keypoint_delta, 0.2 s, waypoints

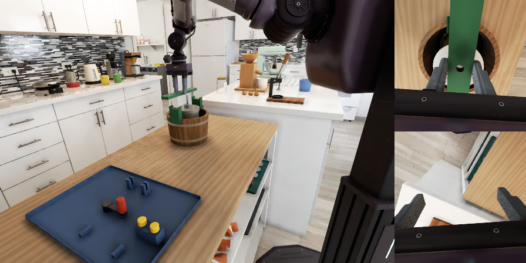R 477 7 908, 0 100 0, -100 0 -6, 110. L -82 184 926, 0 100 -1, -86 0 51, 35. Base. Camera 440, -1 38 92, 100 3 0

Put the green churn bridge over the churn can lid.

R500500499500500501500499501 L518503531530500482469501520 B500500500
